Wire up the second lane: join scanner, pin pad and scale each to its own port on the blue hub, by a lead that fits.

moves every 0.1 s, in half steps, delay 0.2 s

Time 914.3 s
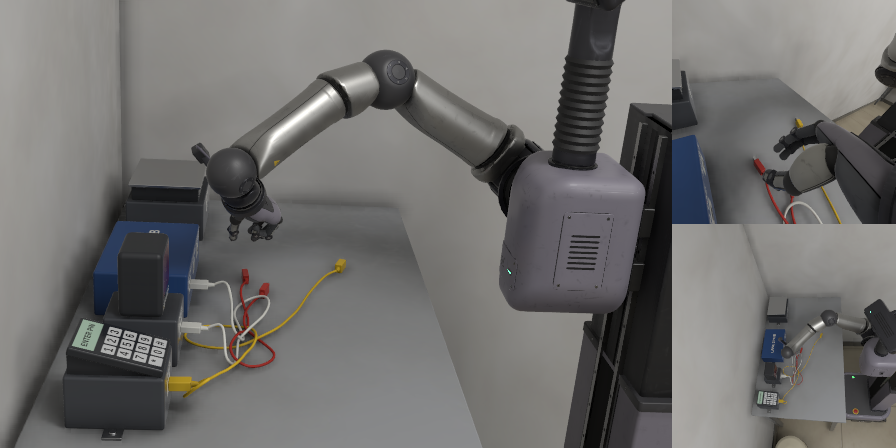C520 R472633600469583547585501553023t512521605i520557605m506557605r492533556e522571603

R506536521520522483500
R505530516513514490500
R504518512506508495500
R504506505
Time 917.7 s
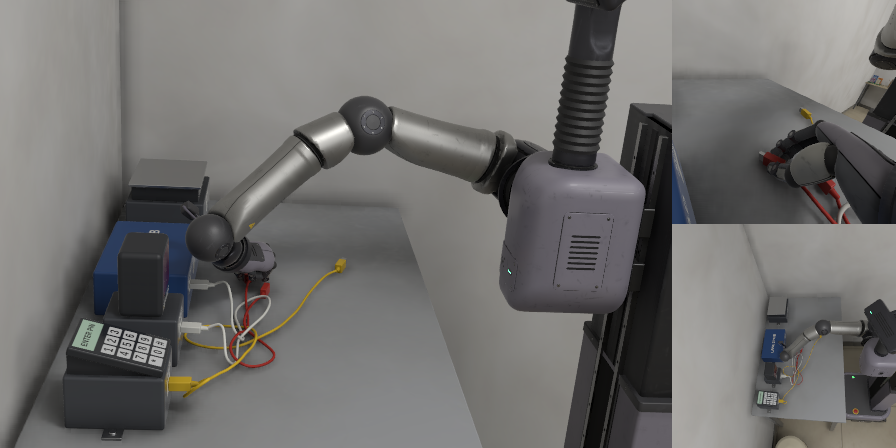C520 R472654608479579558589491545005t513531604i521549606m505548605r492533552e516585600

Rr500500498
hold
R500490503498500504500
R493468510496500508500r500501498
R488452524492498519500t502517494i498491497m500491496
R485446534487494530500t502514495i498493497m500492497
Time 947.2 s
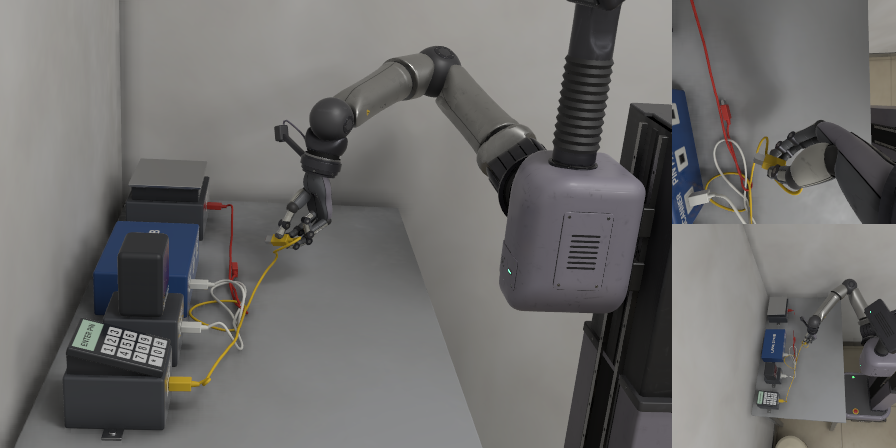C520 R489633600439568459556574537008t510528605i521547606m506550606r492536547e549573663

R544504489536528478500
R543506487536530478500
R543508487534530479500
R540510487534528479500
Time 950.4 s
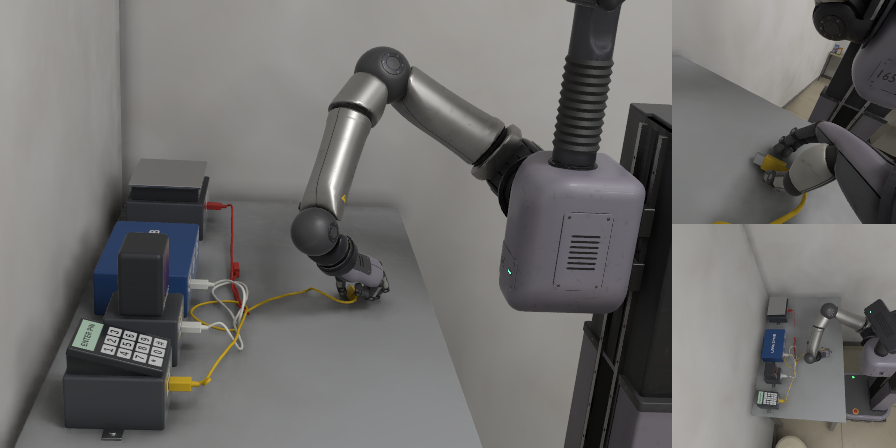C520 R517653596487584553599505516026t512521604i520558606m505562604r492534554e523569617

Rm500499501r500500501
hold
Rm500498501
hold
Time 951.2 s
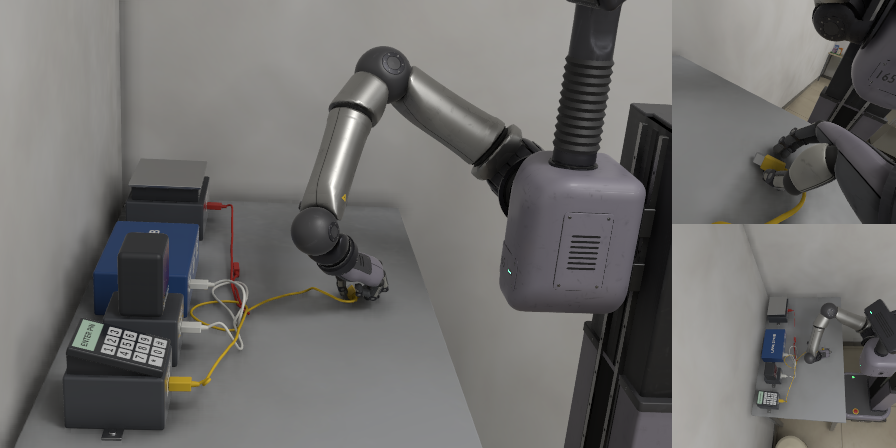C520 R517652596487584553599505516025t513521605i520557606m505560606r492534555e523568617

R432428513490512497500
R406442521486516498500
R390462528484514495500
R381478532482510496500
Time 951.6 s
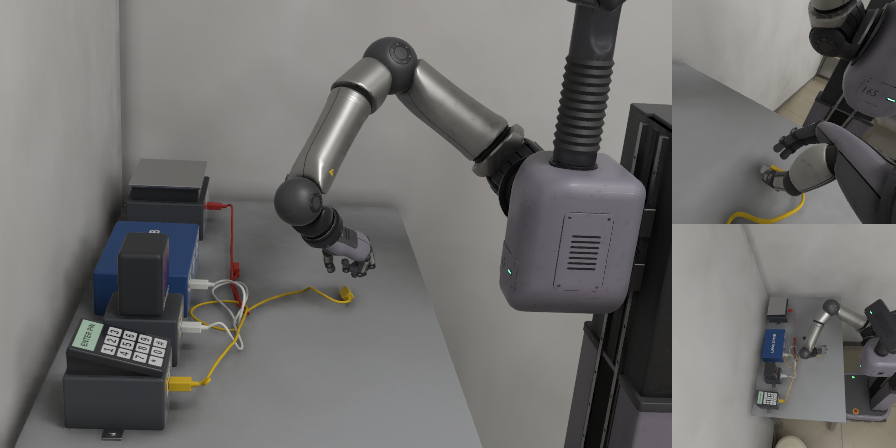C520 R510642598490586551599504512025t513521605i520558606m505558606r492534555e525566620

R379488536479502496500
R381494538476494495500
R386496538476488495500
R401498535478486494500
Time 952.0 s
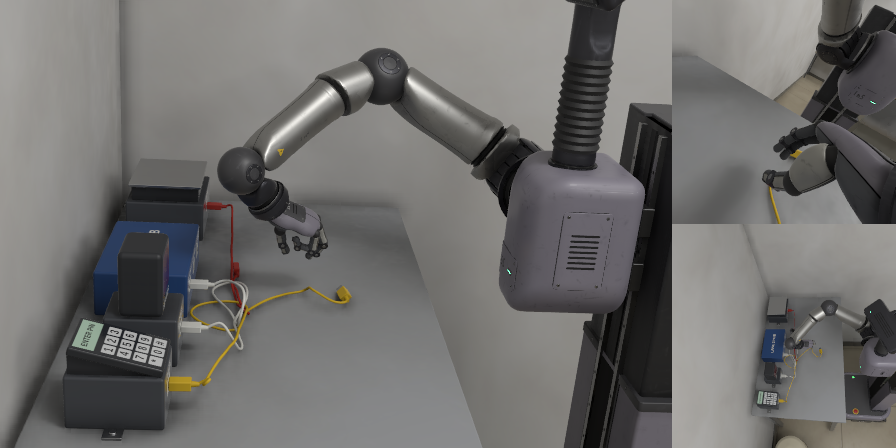C520 R490639603495591541600502506025t513521605i520558606m505558606r492534555e523571623

R417502530481484494500
R438508521486486495500
R458512514490490497500
R478508507
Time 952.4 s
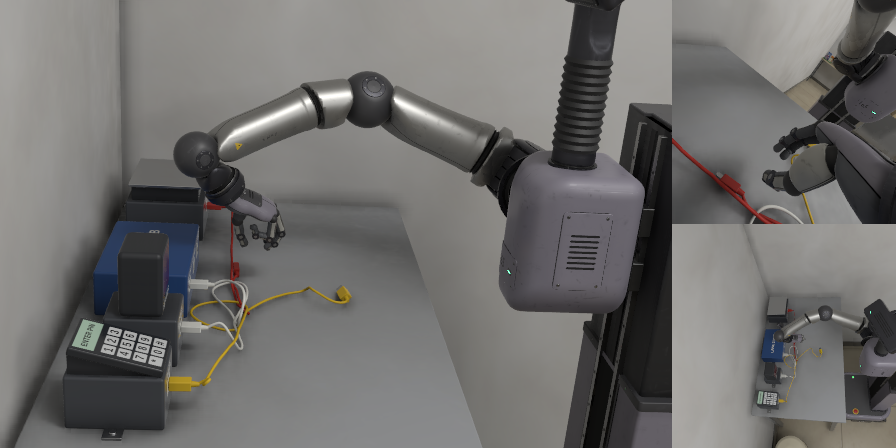C520 R473639609497596527599500514025t513521605i520558606m505558606r492534555e517582619

hold
R500500500
hold
hold
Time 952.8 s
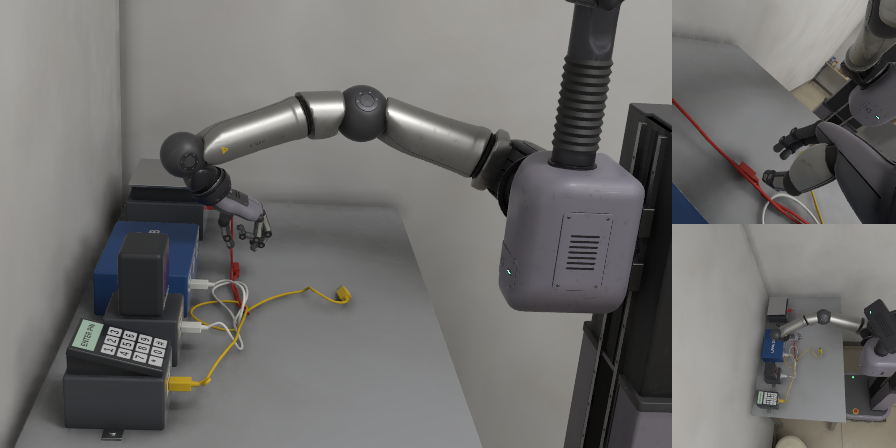C520 R470641610497597525599499516025t513521605i520558606m505558606r492534555e516585617

R508510514500504500500
R513520528500508500500
R514534532
R511540522
R507540510
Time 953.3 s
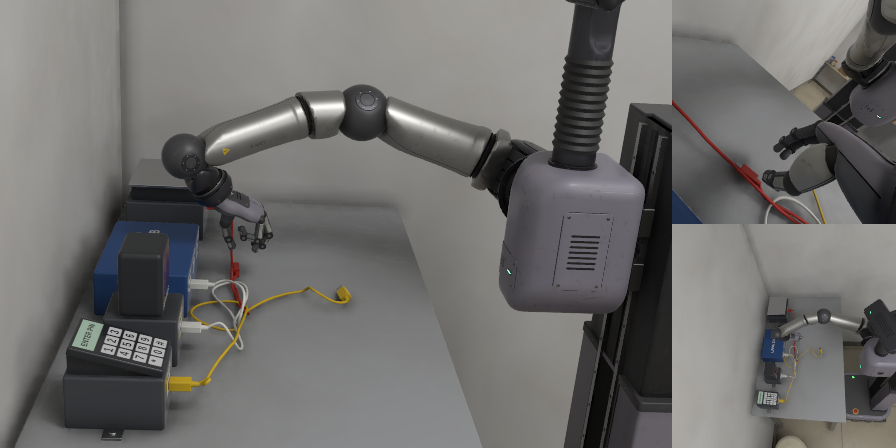C520 R471643613497597525599499514025t513521605i520558606m505558606r492534555e516585621

R503532500
R499522498
R493512498
R490504497
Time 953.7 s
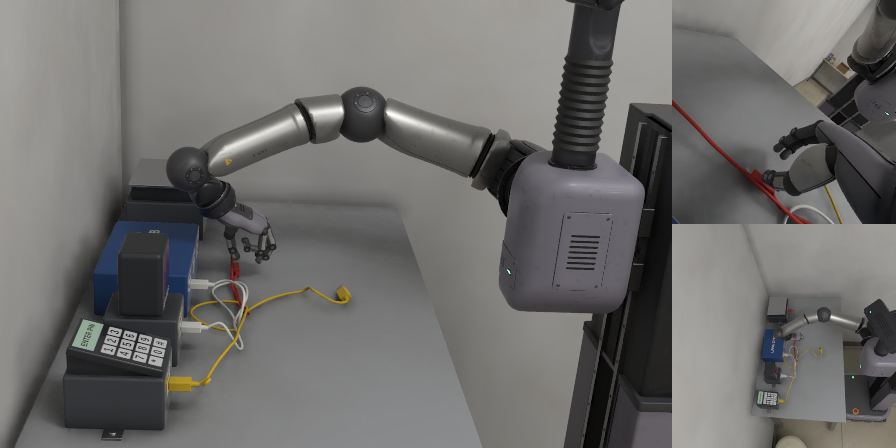C520 R472649615498597525599499513025t513521605i520558606m505558606r492534555e516587622

R488502497
R488506497
R488510497
R490516497
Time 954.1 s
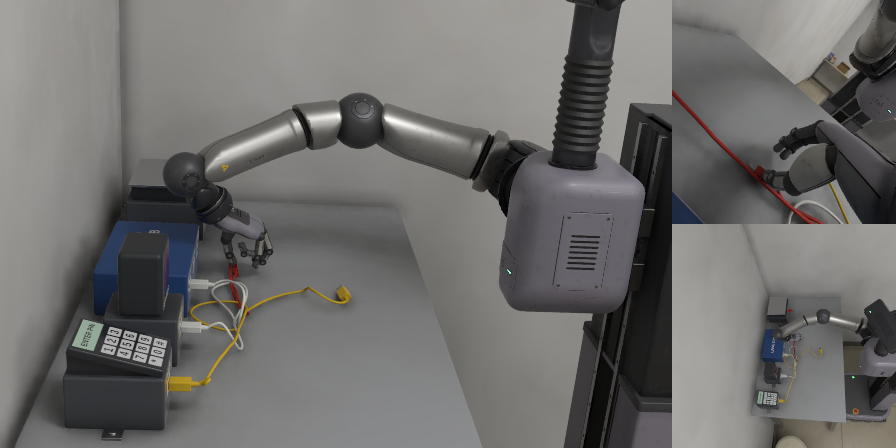C520 R470650615497597525599499513025t513521605i520558606m505558606r492534555e515590620

R493518498
R496516498m500500499
hold
hold
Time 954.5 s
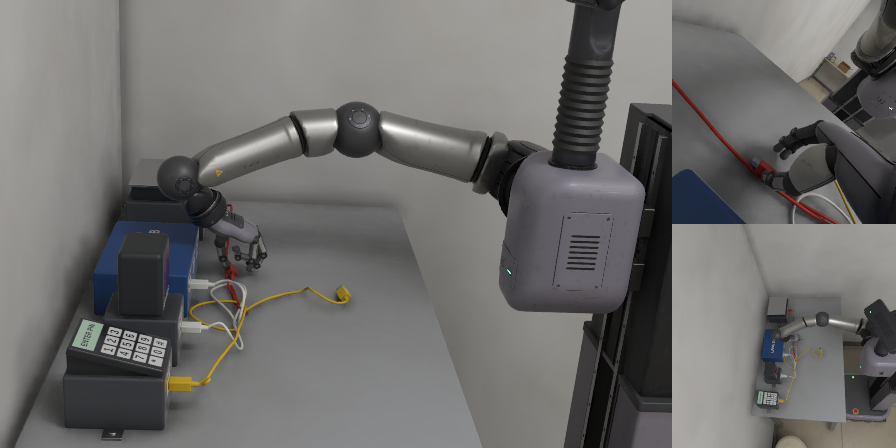C520 R468652614497597525599499513025t513520605i520558606m505558606r492534555e514592618

hold
R504496499497502510500t500503500i500496500m500498501
R508496501493504518500t500506500i500493500m500496501
R511496502488506524500m500495500
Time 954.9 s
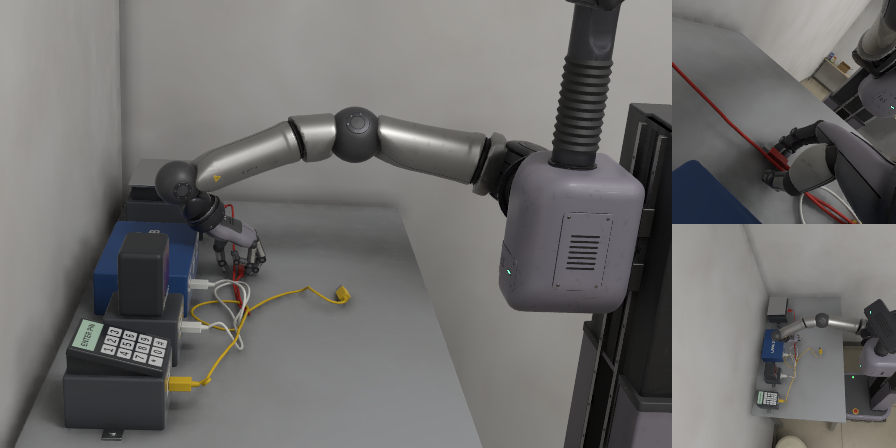C520 R468654614497597525599499513025t513520605i520558606m505558605r492534555e514593618

R513496500488506524500t500505500i500493500m500494500
R513496500490504517500t500505500i500493500m500494500
R510498500t500505500i500493500m500494500
Rt500506500i499498499m500494500
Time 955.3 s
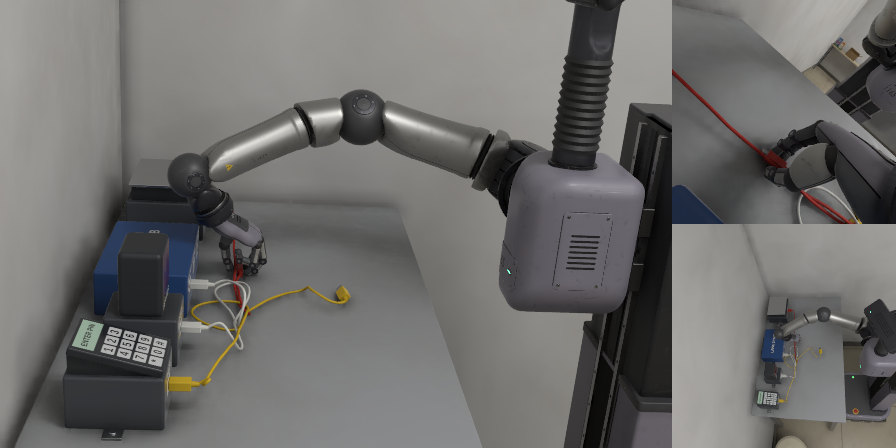C520 R468653615487597521599511510014t513526605i520551606m505553606r492534555e516587625

R504500499t500507499m500499499
Rt500507498i499493498m500496498
Rt500512496i499490498m500494497r500500498
Rt501516494i498487496m499491496
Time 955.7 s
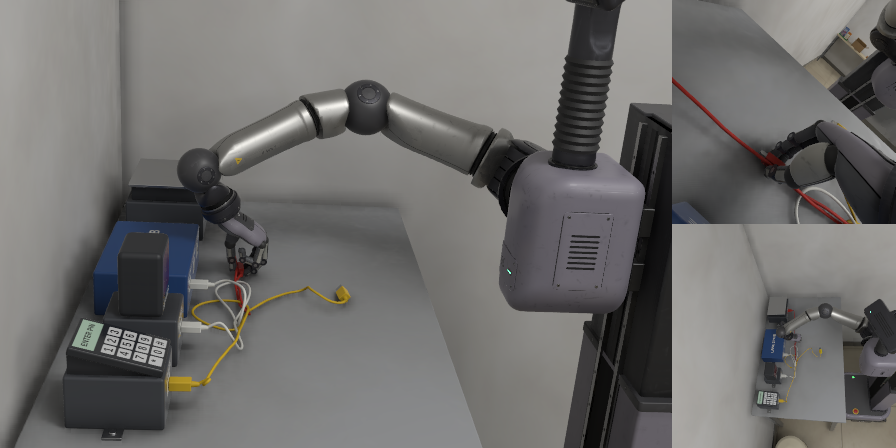C520 R469653615484597519598515509009t513527606i520549606m505549606r492534555e518585628

Rt501518494i497488496m499491496r500500497
hold
R502494496r500500498
R502488496r500500498
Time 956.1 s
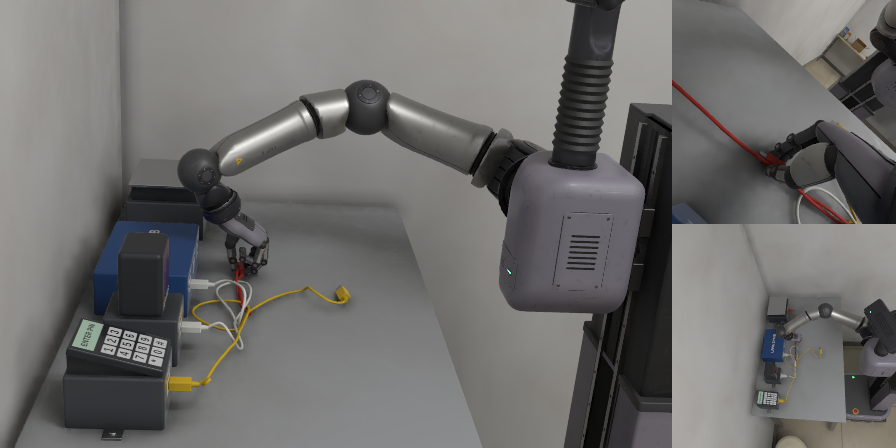C520 R470653615484597519598515509006t512528605i521545606m505548606r492534553e518585628

R506478498r500500498
R514472499r500500498
R526472501r500500498
R538476501r500500498
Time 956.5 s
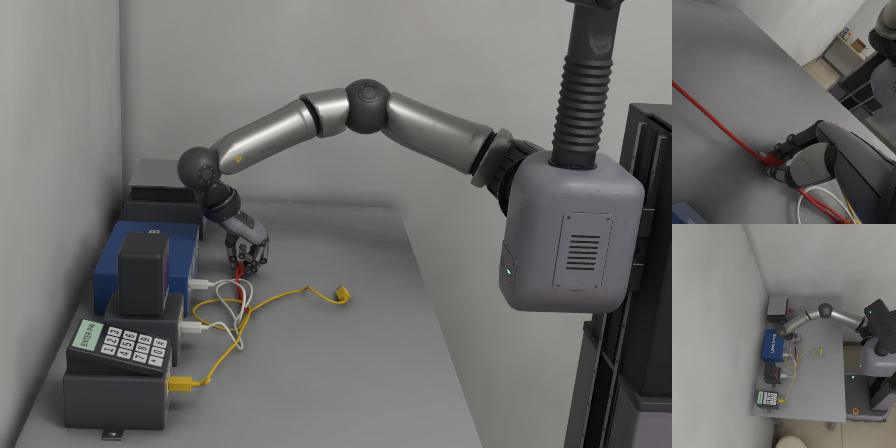C520 R470652615484597519599515509006t512528605i521545606m505548605r492534551e518583629

R538484501r500501498
R527490500
hold
Rr500501499
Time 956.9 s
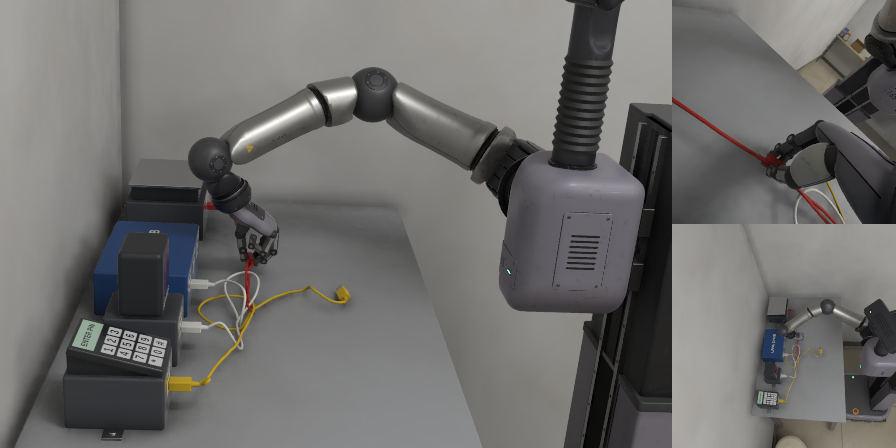C520 R474648615484597519598515509006t512528605i521545606m505548605r492534549e521580632

hold
hold
R504498499r500501499
R516498501
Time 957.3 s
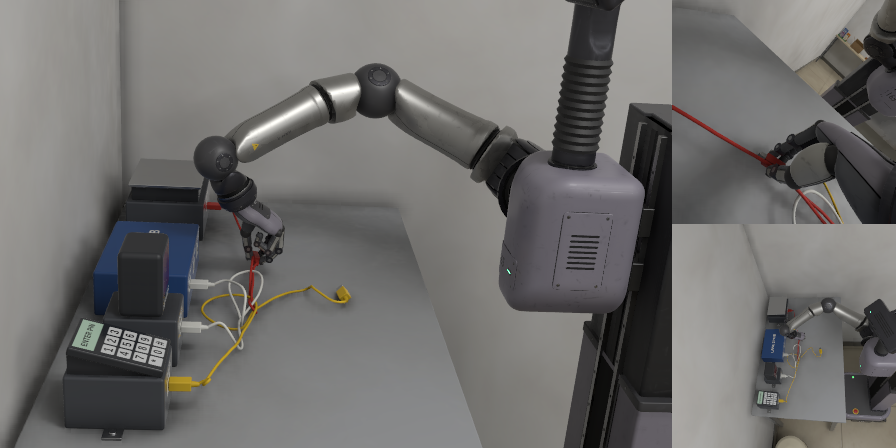C520 R476648615484597519599515509006t512528605i521545606m505548605r492536547e521579633

R529498506501502502500
R541498511501506502500
R549500515500508500500
R550502520500512500500
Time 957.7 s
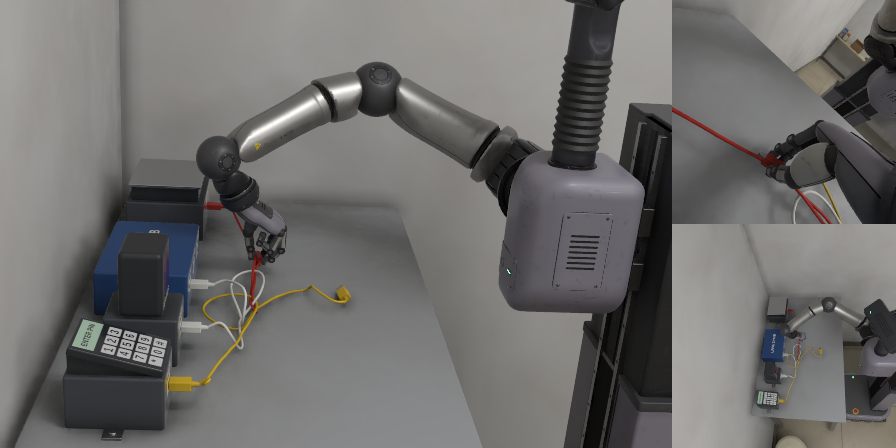C520 R477648616484597519598515509006t512528605i521545606m505548605r492536546e522578635

R548506521500512500500
R542512519500512500500
R534520515500510500500
R524524509
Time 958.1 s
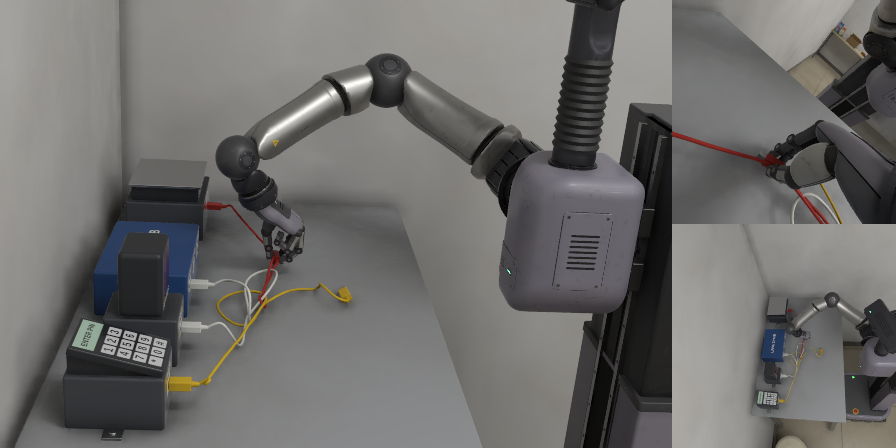C520 R486649619484597520599515502006t512528605i521545606m505548605r492536546e528575643

R514522505
R508514501
hold
hold
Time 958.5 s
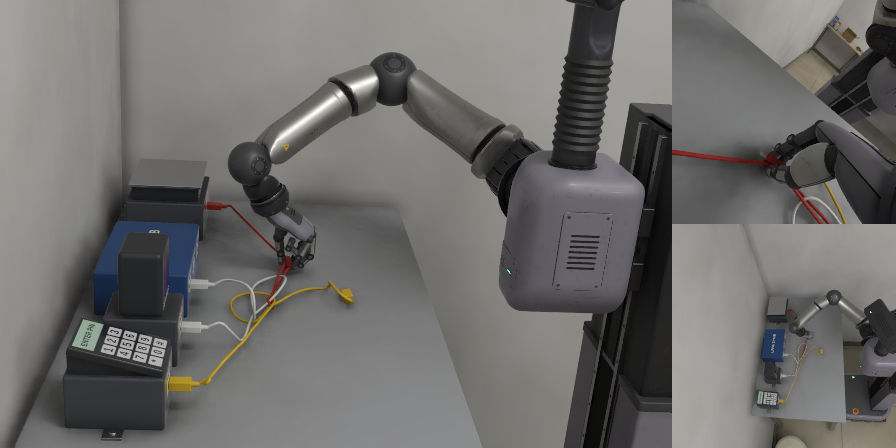C520 R490652621485597521599515499006t512528605i521545606m505547605r492536546e529576645

hold
hold
Rt502514495i498493497m500495497r500499501
Rt501505498i499502499m500502499r500499504
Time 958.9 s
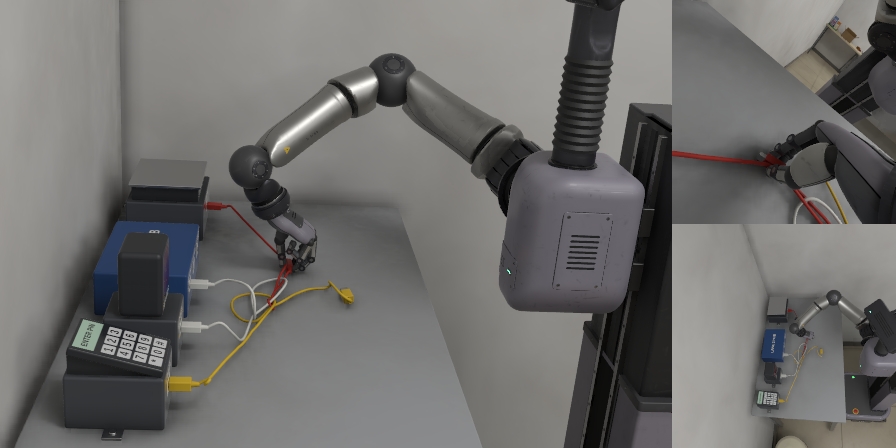C520 R490653621485597521599515499006t512528605i521545606m505547605r492536546e529576645

Rt501496499i499510499m500508500r500498508
Rt501494500i500512500m500509500r500499506
Rt500493500i500511499m500508500r500499505
Rt500495500i500506500m500504500
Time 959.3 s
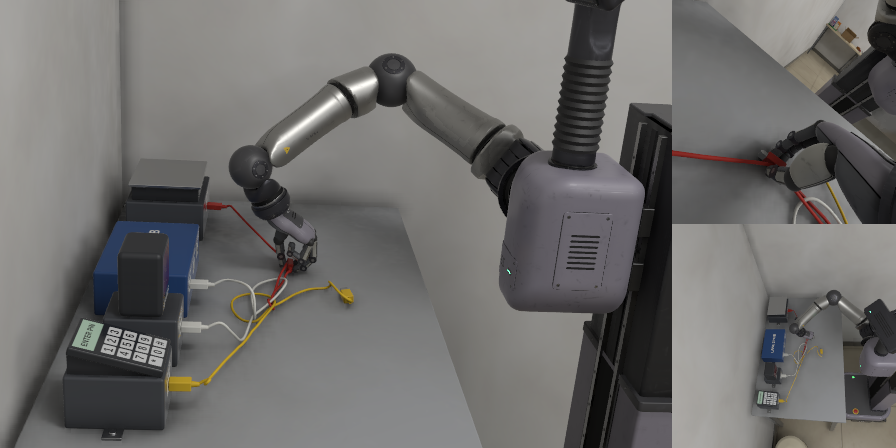C520 R490653621485597521599515499016t513525604i520552606m505554605r492534553e529576645

Rt500496499i499501499
Ri499499500r500500501
hold
Rt501500500
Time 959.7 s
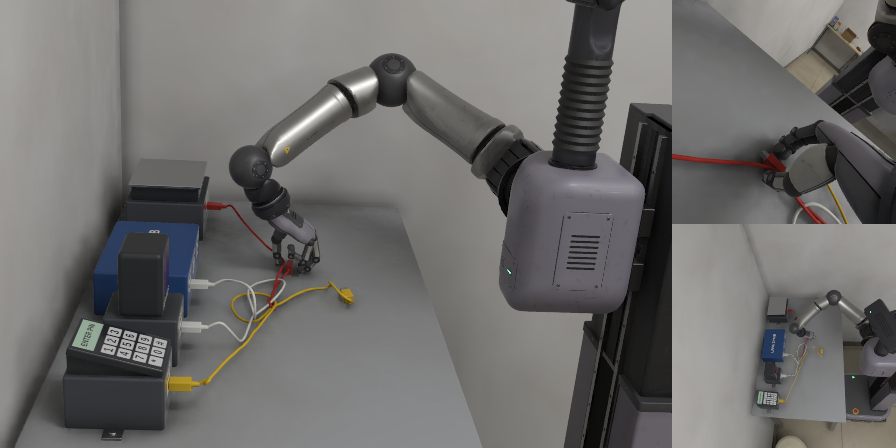C520 R490653621485597521599515499026t512519604i520557605m505557605r492534555e529576645

Rt501502500
Rt500503501
hold
Rt500503501
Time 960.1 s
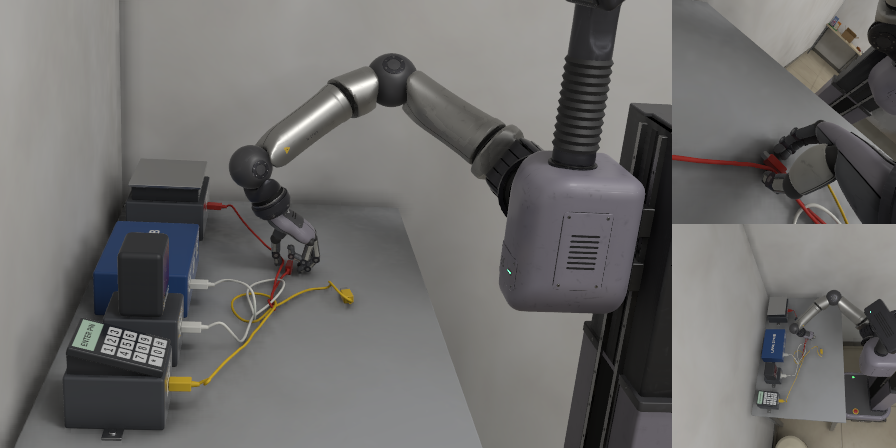C520 R490653621485597521599515499025t513520604i520557605m505557605r492534555e529576645

Rt500501500i500502500m500501500
R501482494t501499500i500503500m500502500
R500456490t501498500
R515434474505496504500
R542426453512490506500t500499500
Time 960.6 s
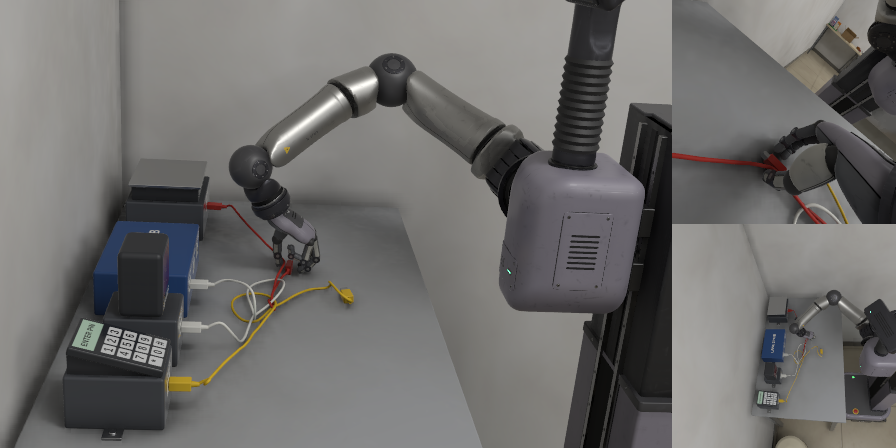C520 R490652621485597521599515499026t512520605i520559605m505559605r492534555e529575645

R572436433518484507500
R593450417520482507500
R602468413525482506500
R605480410528484504500
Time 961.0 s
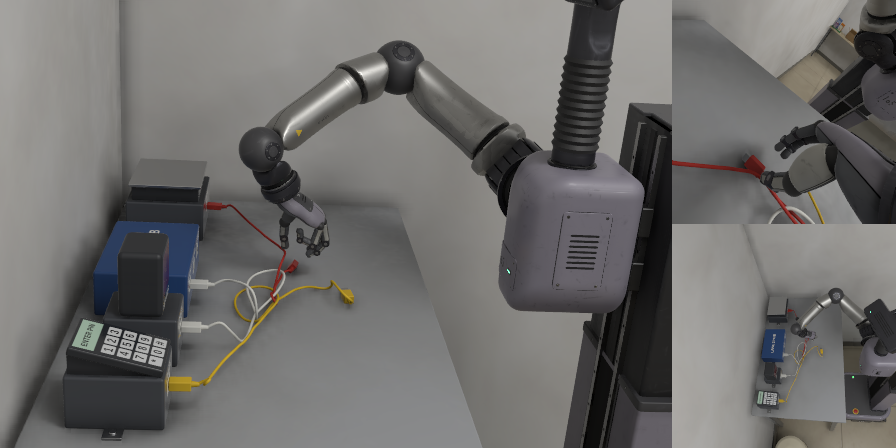C520 R495642615482595525598518504029t513518605i520560605m505559605r492534555e532569643

R598488414530484500500
R587494419530486497500
R568504434525490496500
R549514453518492497500
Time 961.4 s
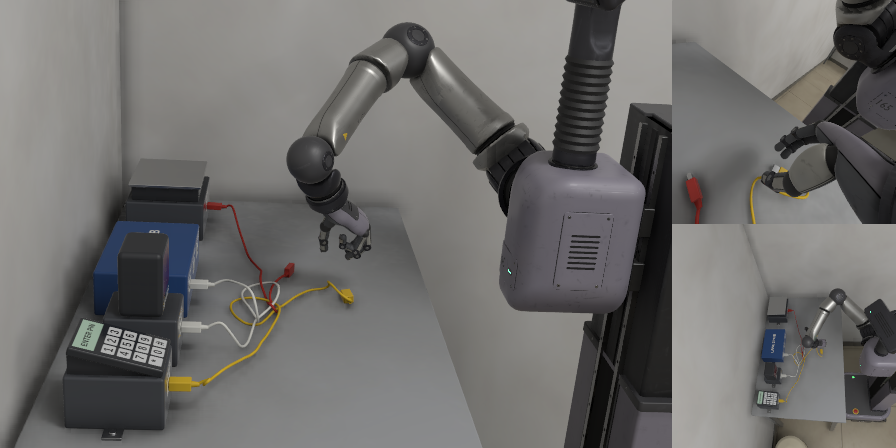C520 R511638601476590537597519517028t513519605i520560605m505559605r492534555e533561633

R530516470510496497500
hold
hold
hold
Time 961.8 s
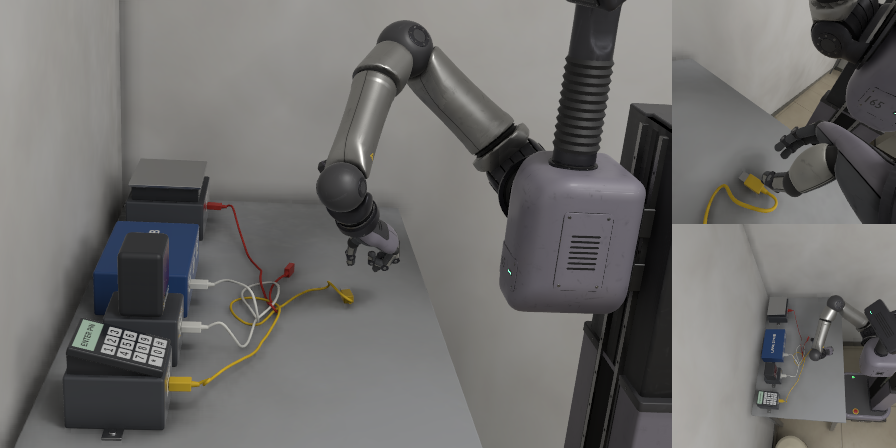C520 R520639592475585546596515524028t513519605i520560605m505559605r492534555e530559621

R502500499
hold
R497502500498500497500t500503499
R486512505495502486500t500502500i500498500m500499500
R474524512490504473500t500501500
R466534515485506464500i500499500
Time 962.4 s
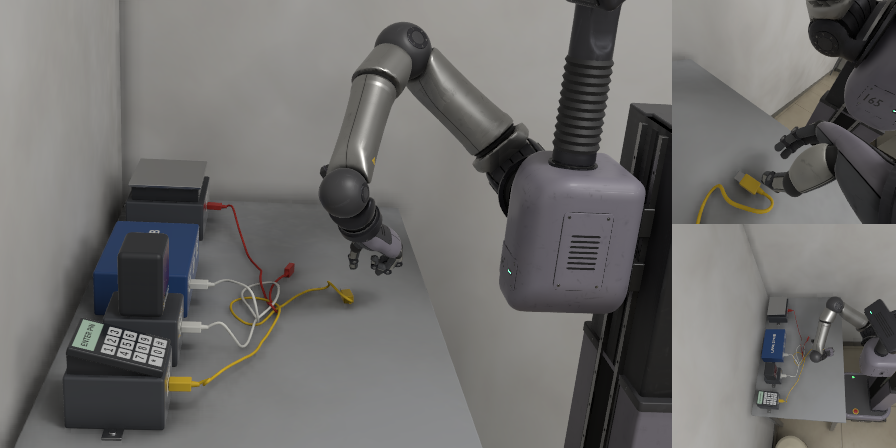C520 R521640592476586546596513524027t513520605i520560605m505559605r492534555e529560620

R466540515483506460500
R472548513488504471500
R482552509
R491550504
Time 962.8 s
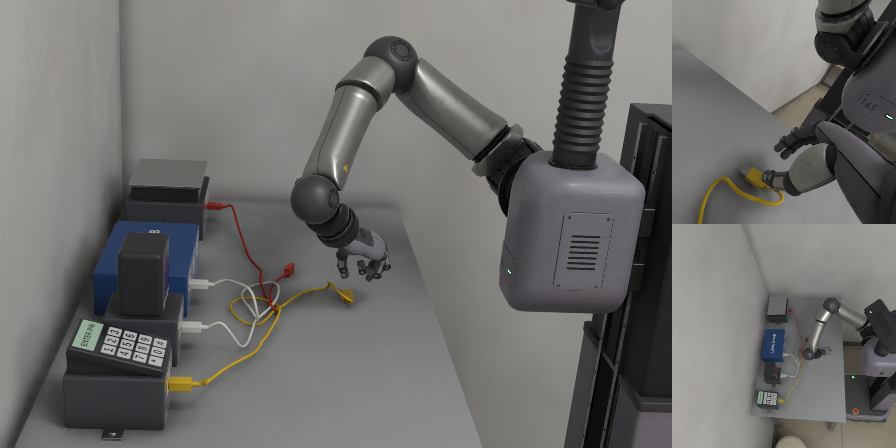C520 R517645594493591540598498521026t513520605i520558605m505558605r492534555e525567623

R497540502
R500524500
hold
hold
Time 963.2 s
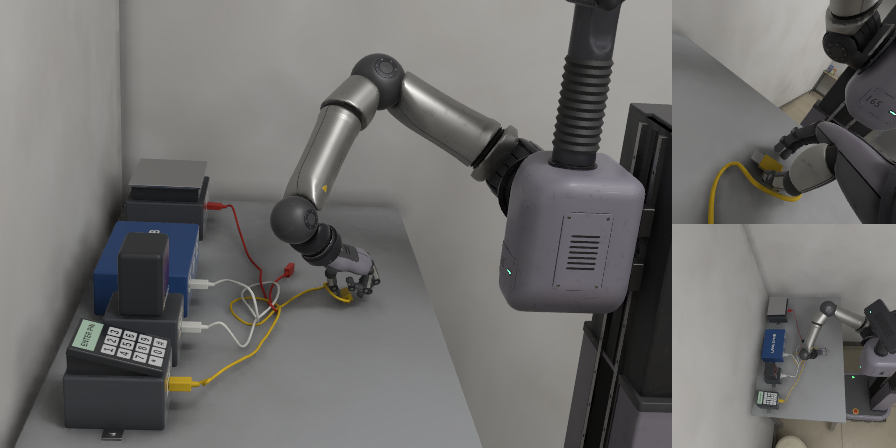C520 R514654595500593538598492520026t513520605i520559605m505558605r492534555e521574623

hold
R496502498506498488500
R490502497514496475500t499499500
R489502496519496466500t498499500
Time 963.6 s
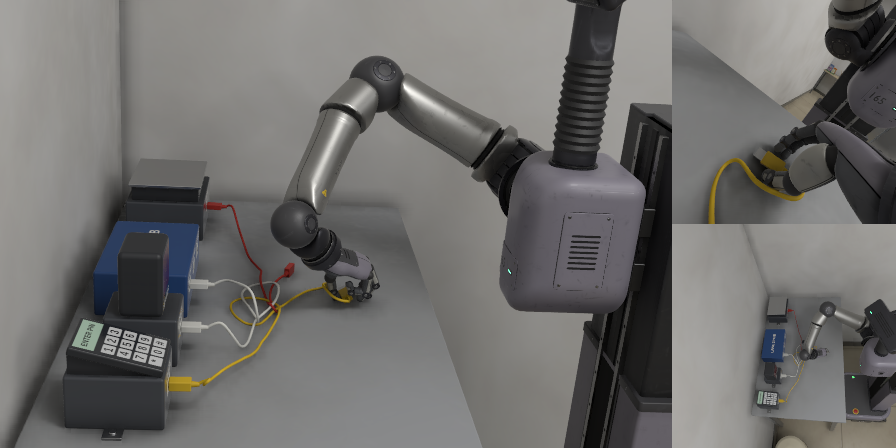C520 R514654595499593538598493520025t514521605i520559605m505558605r492534555e521574622

R492500496521496462500
R496500498519498463500
R497500500516498468500t498496500
R500502500510498477500t497496500
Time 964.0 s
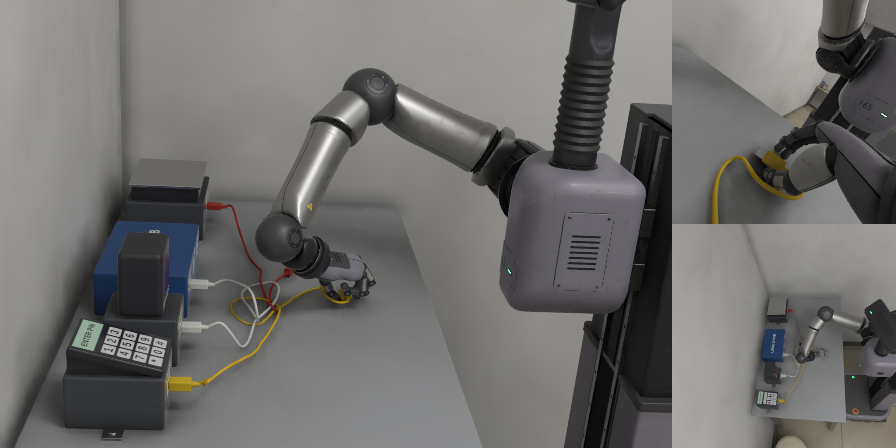C520 R513654594512588545595476521023t514523604i520559605m505558605r492534555e518579617

hold
Rt497496501
hold
Rt497495501
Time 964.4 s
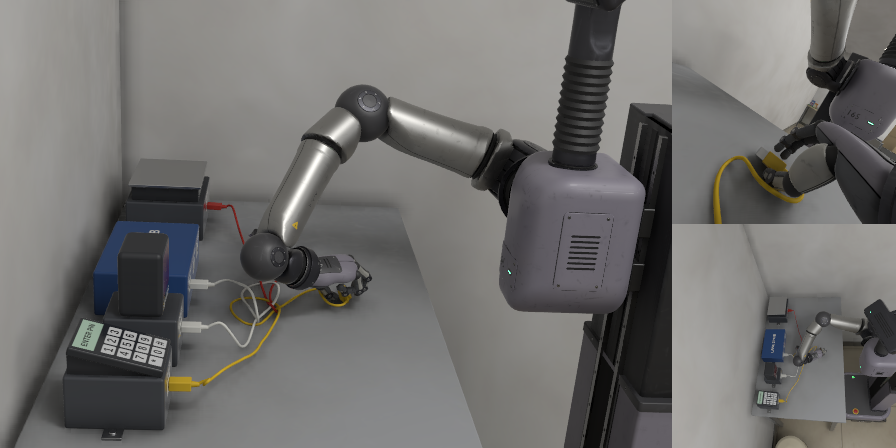C520 R513653594524582551590461520024t514522604i520559605m505558605r492534555e516584613

hold
R503504500500504500500t498498501i500499500m500499500
R503504500500512500500t499504499i500497499m500497499
R503504500500518500500t500511497i500494498m500494498r500500498
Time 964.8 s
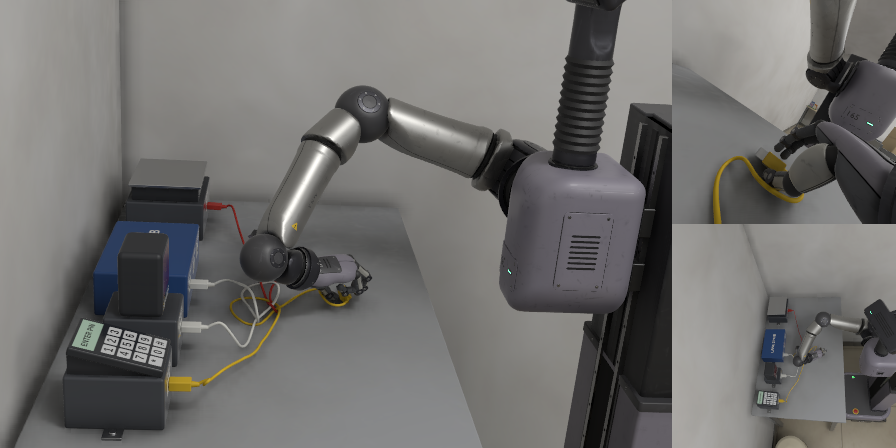C520 R513653594525582551590461520024t514522604i520559605m505558605r492534555e516584613

R504504499502516499500t501518495i499490498m500491497
R503502500t501515496r500500497
Rt500507498i499496500m500496499
R502498499500502500500t500507498i500495499m500495499r500500498
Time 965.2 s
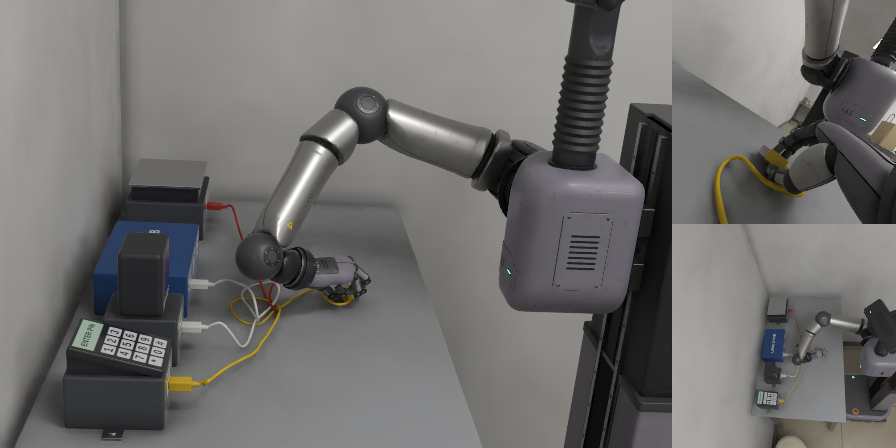C520 R513654594529582549591461513013t514529603i520554604m505555604r492534554e515585614

Rt500506499r500500498
Rt500504499i500496499m500496499r500500498
Rt500503499r500500498
R502500499t500502500i499497500r500500498
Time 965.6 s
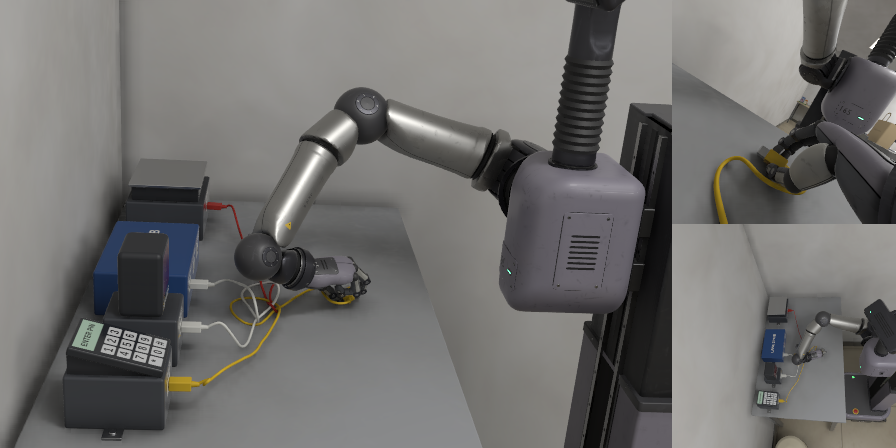C520 R513654594530582549591460511013t514528603i520554605m506555605r492534551e515585614

R502502499500504497500t500506499i499495499m499495499r500501498
R504502499501512492500t500511497i499493498m499493498
R504504499501514492500t500514495i499492497m499491497r500501499
Rt501516494i499490497m500490496r500501499
